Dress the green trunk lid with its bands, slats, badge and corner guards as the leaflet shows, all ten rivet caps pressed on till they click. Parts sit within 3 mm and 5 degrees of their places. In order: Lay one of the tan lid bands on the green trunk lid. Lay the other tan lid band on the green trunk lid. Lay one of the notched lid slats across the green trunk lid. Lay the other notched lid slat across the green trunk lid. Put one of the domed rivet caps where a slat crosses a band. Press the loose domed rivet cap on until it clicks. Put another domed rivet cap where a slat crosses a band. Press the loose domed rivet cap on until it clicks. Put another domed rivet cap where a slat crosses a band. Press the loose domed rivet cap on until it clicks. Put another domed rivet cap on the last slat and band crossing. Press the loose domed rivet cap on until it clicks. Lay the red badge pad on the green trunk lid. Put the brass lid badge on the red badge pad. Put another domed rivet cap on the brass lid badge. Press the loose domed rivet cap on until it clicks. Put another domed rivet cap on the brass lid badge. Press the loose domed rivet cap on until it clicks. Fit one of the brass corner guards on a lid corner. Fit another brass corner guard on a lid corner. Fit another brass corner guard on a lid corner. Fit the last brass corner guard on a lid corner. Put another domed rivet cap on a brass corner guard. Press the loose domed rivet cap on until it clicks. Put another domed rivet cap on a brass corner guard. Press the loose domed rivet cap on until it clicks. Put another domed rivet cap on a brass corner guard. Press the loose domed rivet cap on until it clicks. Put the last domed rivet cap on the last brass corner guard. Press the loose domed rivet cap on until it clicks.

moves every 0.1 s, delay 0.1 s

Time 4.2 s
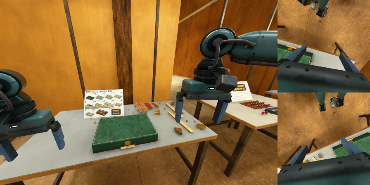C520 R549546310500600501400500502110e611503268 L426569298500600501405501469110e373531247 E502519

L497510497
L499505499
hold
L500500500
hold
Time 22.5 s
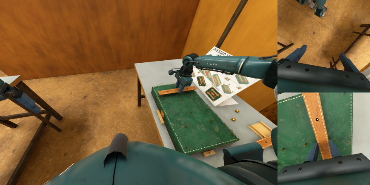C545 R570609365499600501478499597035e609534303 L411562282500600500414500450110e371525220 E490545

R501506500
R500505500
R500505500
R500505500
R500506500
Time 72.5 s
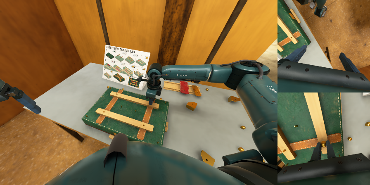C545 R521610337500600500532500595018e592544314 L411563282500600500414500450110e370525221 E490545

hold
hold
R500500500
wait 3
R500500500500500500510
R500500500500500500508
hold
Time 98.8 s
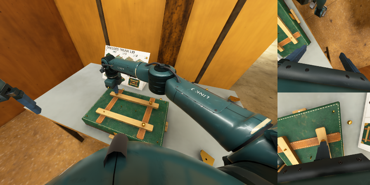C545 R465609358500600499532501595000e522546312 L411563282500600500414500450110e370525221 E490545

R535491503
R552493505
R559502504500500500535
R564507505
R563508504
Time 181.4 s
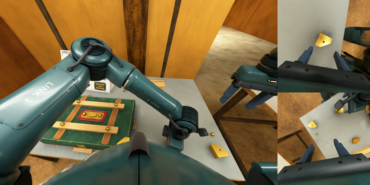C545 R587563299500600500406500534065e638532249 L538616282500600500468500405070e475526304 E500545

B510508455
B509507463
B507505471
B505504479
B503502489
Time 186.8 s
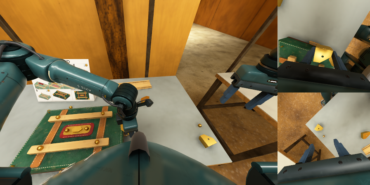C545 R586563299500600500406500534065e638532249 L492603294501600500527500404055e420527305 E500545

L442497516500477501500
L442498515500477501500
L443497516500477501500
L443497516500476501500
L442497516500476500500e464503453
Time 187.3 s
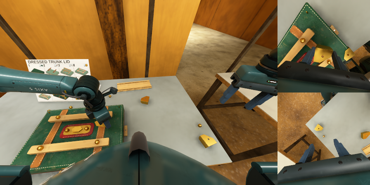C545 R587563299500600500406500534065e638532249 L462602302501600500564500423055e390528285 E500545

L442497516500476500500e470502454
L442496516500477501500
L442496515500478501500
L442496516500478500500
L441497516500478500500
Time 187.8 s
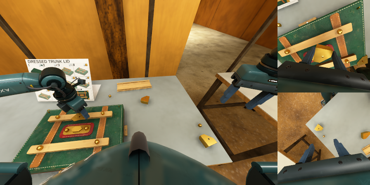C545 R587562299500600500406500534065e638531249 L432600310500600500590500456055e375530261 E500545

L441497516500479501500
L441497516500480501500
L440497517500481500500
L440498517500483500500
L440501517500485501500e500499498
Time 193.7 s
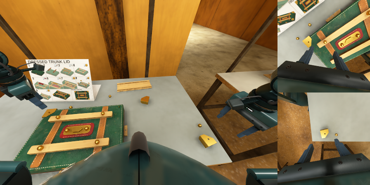C545 R591588290500600500467500595070e639537233 L394583313500600501571501429064e370535242 E500545

R501560499 L534476481499529500500
R501553500 L535476480499528500500
R500545500 L536474479500527500500
R500531500 L534476480500521500500
R500520500 L531478482499515500500e502489507
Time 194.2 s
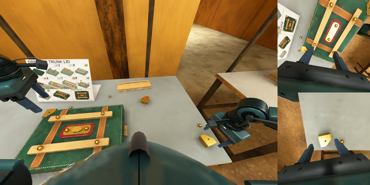C545 R591616290500600499467500594070e639538236 L412569303500600501527501404064e370533242 E500545

R500510500 L523484486499508499500
R500504500 L515489491
R500501500 L508495495
L503498498
L501499500
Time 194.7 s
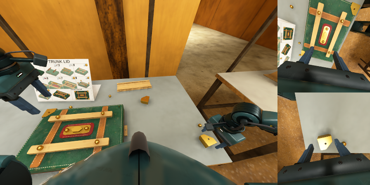C545 R591619290500600500467500594070e639539238 L421563297500600500518500402064e371529245 E500545

hold
hold
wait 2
R500505501500500499500
R500511502
R500517502
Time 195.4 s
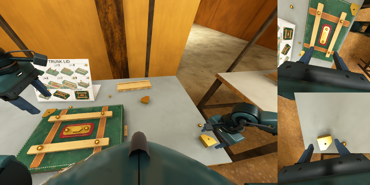C545 R591620290500600500467500594070e639539239 L421562297500600500518500402064e371529245 E500545

R500519501501500500500
R500516500
R500511500
hold
R500502500
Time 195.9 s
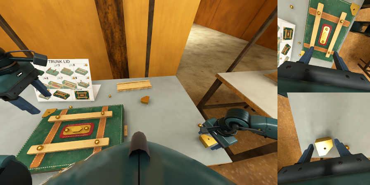C545 R591628291500600501467499594070e639541242 L421563297500600500518500402064e371529245 E500545

hold
R500500500500500500460
R500500500500500500460
R500500500500500500460
R500500500500500500460
R500500500500500500490
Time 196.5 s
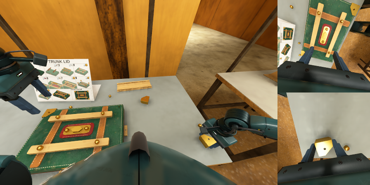C545 R591628291500600501467499594056e639541242 L421563297500600500518500402064e371529245 E500545

R500500500500500500490
R500500500500500500490
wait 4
R497495501500503500500
R491489503500506500500
R480485508500513500500
R470485513500521499500
R464487516500527499500
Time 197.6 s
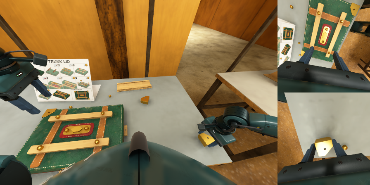C545 R587625292500600500476500597055e638541245 L421562297500600500518500402064e371529245 E500545

R460489516501530500500
R462491515501531500500
R462492515501533500500
R464493515500534500500e481505540
R465493514500534500500
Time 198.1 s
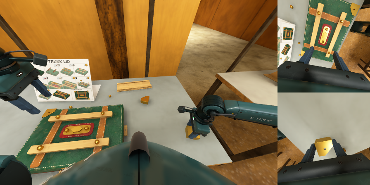C545 R567619299501600500528499596055e632546266 L421562297500600500518500402064e371529245 E500545

R466493514501534499500
R467494513501533500500
R468494513501533500500
R468494513501534500500
R468493512501534500500
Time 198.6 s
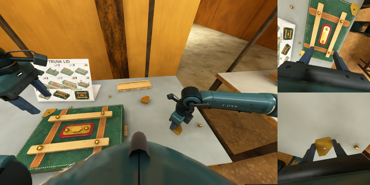C545 R550616306500600500578500563055e620549283 L421563297500600500518500402064e371529245 E500545

R469493512501534500500
R468494513501534500500
R468494513500534500500e471503522
R468494513500534500500e470501521
R469493513501534500500
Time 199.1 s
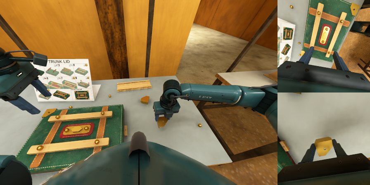C545 R533613312500600500600500507055e606553295 L421563297500600500518500402064e371529245 E500545

R468494512501534500500
R467493512501534500500
R467493513501533500500
R467493513501533500500
R465493514501534500500
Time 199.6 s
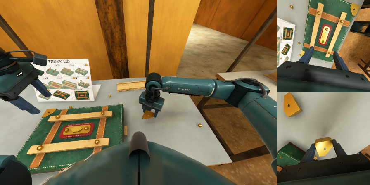C545 R516609319500600500586500449055e590554304 L421562297500600500518500402064e371529245 E500545

R465493514501533500500
R462492515501532500500
R462492515501531500500
R459492516501531500500
R457493517501529500500
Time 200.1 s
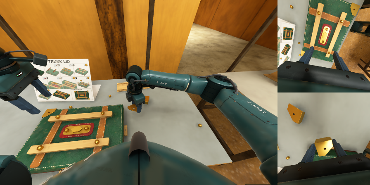C545 R497606326500600500543500410055e570555309 L421562297500600500518500402064e371529245 E500545

R458497517501521500500
R463502515501512500500
R474507510
R485510506
R495509503
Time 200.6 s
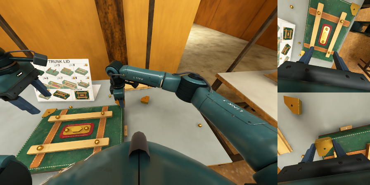C545 R478605333501600500511499401055e548553308 L421563297500600500518500402064e371529245 E500545

R499505501
hold
hold
hold
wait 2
R500500501500501501500
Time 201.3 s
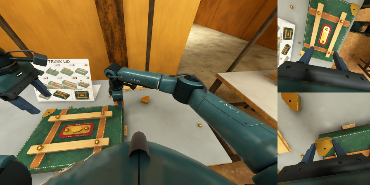C545 R476608334500600500512500401055e546554308 L421562297500600500518500402064e371529245 E500545

R499502501
R499504501501500502500
R499505501
R500505501
R500506500
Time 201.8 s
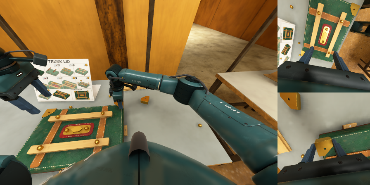C545 R476610335498600501511501401055e547555308 L421562297500600500518500402064e371529245 E500545

R500506500
R500505500
R500504500
R500505499
R500505499
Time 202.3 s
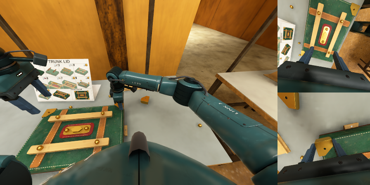C545 R476612335498600501511501401055e547556307 L421562297500600500518500402064e371529245 E500545

R500505499
R499505499
R499505500
R500505500
R500505500
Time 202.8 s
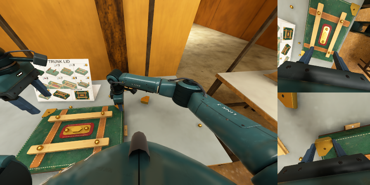C545 R475615334498600501511501401055e546558307 L421562297500600500518500402064e371529245 E500545

R500504500
hold
hold
hold
R500499500500500500510
R500499500500500500509
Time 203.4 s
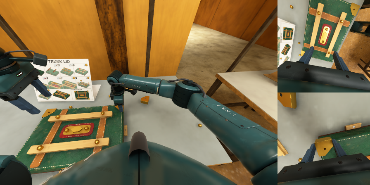C545 R475617334498600501511501401055e546559307 L421562297500600500518500402064e371529245 E500545

hold
hold
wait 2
R502494499500498500500
R506487498500495500500 L501500500500500500505
R517479495500487500500 L505498503500499500500
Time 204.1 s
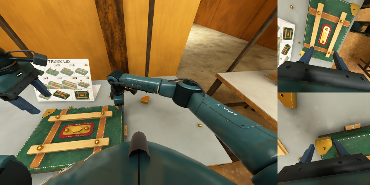C545 R476615334498600501513501401064e547558307 L421563297501600500518500402066e371529245 E500545

R529477491499480500500 L512498507500498500500
R539477487499474500500 L523505516500494500500
R542480486499471500500 L534516523500491500500
R542481486499469500500 L541523528500487500500
R541482486499468499500 L544526528500485500500
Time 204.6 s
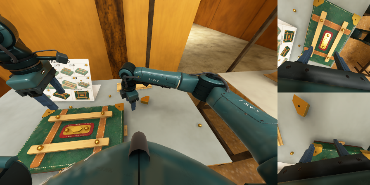C545 R493604329498600500552501415064e564553309 L432566305500600500527500404069e374524255 E500545

R540483486499467499500 L544527529501484500500e526487547
R538483487499467500500 L545528529501483499500e530489546
R537484488499467500500 L544527529501482499500
R537484488499466500500 L544527529500481499500
R536483488499466500500 L544527529500480500500
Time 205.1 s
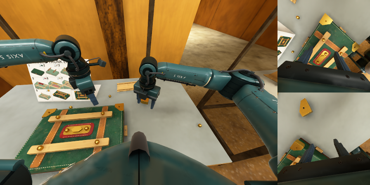C545 R513595322499600500591501459064e585548307 L455581319500600500555500416069e388519279 E500545

R536483488499467500500 L544527529500480500500
R536484488499467499500 L544526529501481499500
R536484488499466500500 L543526529501481499500
R536484488499466500500 L543527530501481500500e548511528
R537484488499466500500 L544527530500482500500e551513525
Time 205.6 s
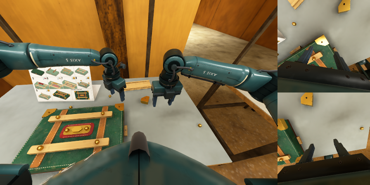C545 R533586316500600499598501518064e603544299 L477595334500600500580500440069e409523299 E500545

R536484488500466500500 L545527530500483500500
R537483487500466500500 L544528529500483499500
R538482487499467501500 L545528530501484500500
R539482487499467501500 L544527530501486500500
R540482486500468500500 L539526527501491500500
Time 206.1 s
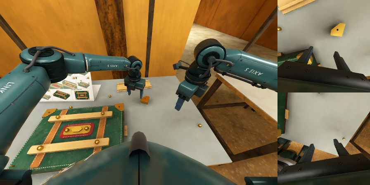C545 R552578310500600500571500571064e619540286 L501609350500600499594500466069e437532310 E500545

R542482486500468500500 L532524523501495499500
R544480485499469500500 L522519515
R545480485499472501500 L512514509501499500500
R542481485500479501500 L504508505
R538483486500487500500 L500505502
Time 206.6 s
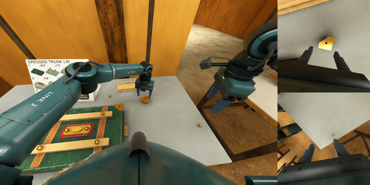C545 R575568302500600500525500597064e633537265 L513619358500600500596500473069e459543309 E500545

R529487490500493500500
R519491494
R510495497
R505498499
hold
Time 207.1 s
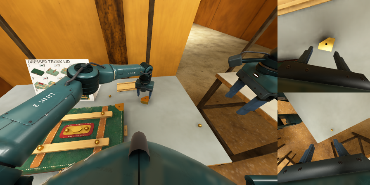C545 R586563299500600500516500599064e637535251 L513620358500600500596500472069e459544309 E500545

hold
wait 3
L503505499
L505511497500499500500
L505518496
L503522498
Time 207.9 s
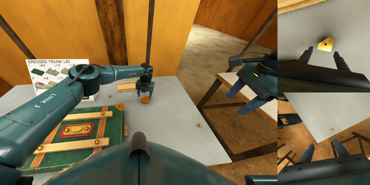C545 R586563299500600500517500599064e637535251 L514621358500600500596500473069e461545309 E500545

L501519500
L500513500
L500505500500500500500
hold
L500500500
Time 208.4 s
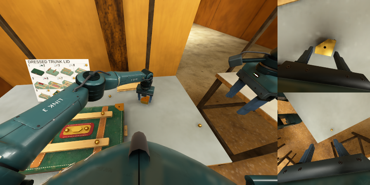C545 R586563299500600500517500599064e637535251 L515629357500600500596500473069e463550308 E500545

L500500500500500500460
L500500500500500500460
L500500500500500500460
L500500500500500500460
L500500500500500500490
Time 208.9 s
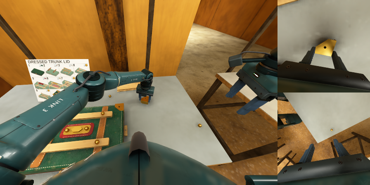C545 R586563299500600500517500599064e637535251 L515629357500600500596500473055e463550307 E500545

L500500500500500500490
L500500500500500500490
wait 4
L500493500
L500483500
L499466500
L496453497500501500500
L487447491500504500500
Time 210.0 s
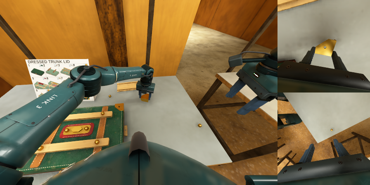C545 R586563299500600500517500599064e637535251 L514620357500600501596500473055e461546309 E500545

L476449484500508500500
L464458476500510500500
L456471470499511500500
L451484466499511500500e441479490
L448491465499512500500
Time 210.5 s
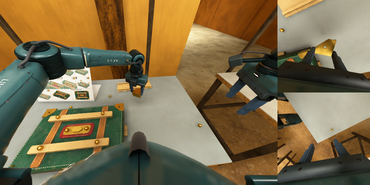C545 R586563299500600500517500599064e637535251 L498599346500600501591500459055e437529309 E500545

L447497465499513500500
L447499465500514501500
L447501464500514501500
L448501464499514500500
L448501465499515500500
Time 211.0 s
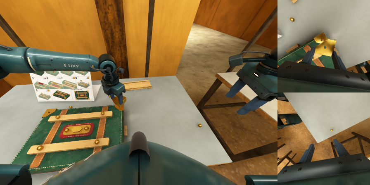C545 R586563299500600500517500599064e637535251 L471597327500600501579500439055e407524298 E500545

L447501465499515501500e452501458
L447500464500515501500e455502452
L448500464499515501500
L447501464499515501500
L446501465499515501500
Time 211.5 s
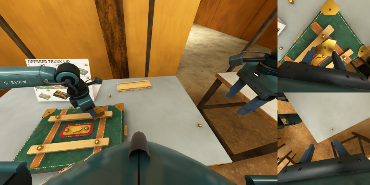C545 R586562299500600500517500599064e637535251 L445597309500600500560500420055e383525275 E500545

L447500464500515500500
L447500464500515500500
L447501464499514501500
L447501464499513501500
L447500464499513501500e507532423
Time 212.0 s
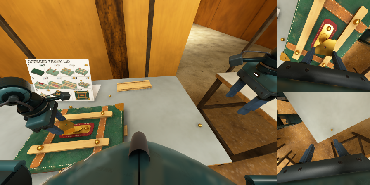C545 R586562299500600500517500599064e637535251 L418597291501600501538500407055e370538237 E500545

L446500462499513501500e516532427
L446501463499512501500
L446503463499511501500
L446506463499509500500e526512449
L447509464499508500500e523499458
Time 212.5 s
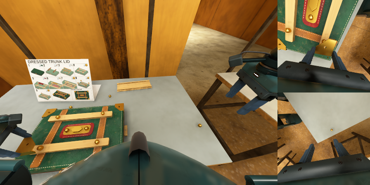C545 R586563299500600500517500599064e637535251 L391598272500600501517501401055e378551200 E500545

L454515469e518492469
L464520475499502501500e513494480
L478520485
L489517493
L496510498
